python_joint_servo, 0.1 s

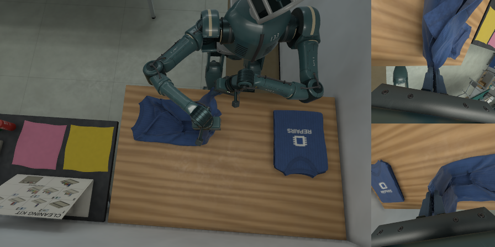R joints 97 50 -76 92 -75 97 -129, 489 -222 1047, 4 26 -97, -9 -96 -26, 7. L joints 91 -3 -74 97 91 -77 95, 317 -193 1029, -5 -47 -88, -8 -88 48, 4. Torso joints 344. Base. Camera 679 -329 2018, -22 0 -98, 3 100 -1
right.servo_j([1.690, 0.876, -1.331, 1.604, -1.312, 1.690, -2.253])
right.gripper.move(0.007)
left.servo_j([1.589, -0.054, -1.294, 1.684, 1.588, -1.347, 1.656])
left.gripper.move(0.004)
torso.move(0.344)
base.move(0.000, 0.000, 0.000)

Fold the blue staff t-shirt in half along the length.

right.servo_j([1.680, 0.942, -1.295, 1.584, -1.265, 1.696, -2.321])
left.servo_j([1.617, -0.130, -1.287, 1.600, 1.595, -1.360, 1.652])
left.gripper.move(0.000)
